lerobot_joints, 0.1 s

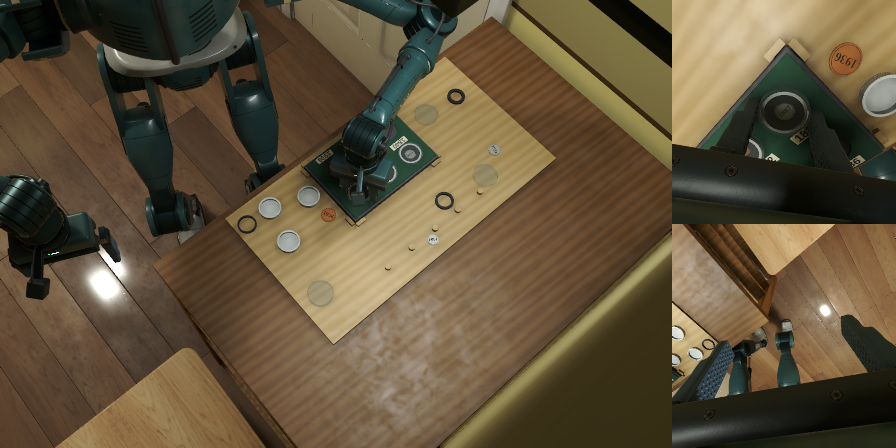R joints 105 40 -87 84 -79 104 -135, 508 -220 1095, 0 0 -100, 0 -100 0, 110. L joints 37 59 -47 115 65 -95 11, 389 285 841, 1 0 -100, -57 -82 -1, 50. Torso joints 384. Base. Camera 981 52 2141, -38 12 -92, 27 96 1
{"right_j1.pos": 105.4, "right_j2.pos": 39.8, "right_j3.pos": -87.0, "right_j4.pos": 83.7, "right_j5.pos": -79.4, "right_j6.pos": 103.9, "right_j7.pos": -134.5, "right_grip.pos": 100, "left_j1.pos": 37.0, "left_j2.pos": 58.5, "left_j3.pos": -47.1, "left_j4.pos": 115.3, "left_j5.pos": 64.9, "left_j6.pos": -95.4, "left_j7.pos": 10.6, "left_grip.pos": 46, "t1.pos": 383.7, "forward.pos": 0.0, "left.pos": 0.0, "turn_left.pos": 0.0}

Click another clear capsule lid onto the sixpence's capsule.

{"right_j1.pos": 105.4, "right_j2.pos": 39.4, "right_j3.pos": -87.1, "right_j4.pos": 83.0, "right_j5.pos": -79.4, "right_j6.pos": 104.0, "right_j7.pos": -134.7, "right_grip.pos": 100, "left_j1.pos": 36.2, "left_j2.pos": 58.2, "left_j3.pos": -47.7, "left_j4.pos": 114.3, "left_j5.pos": 64.1, "left_j6.pos": -94.2, "left_j7.pos": 10.1, "left_grip.pos": 34, "t1.pos": 382.8, "forward.pos": 0.2, "left.pos": 0.0, "turn_left.pos": 0.0}
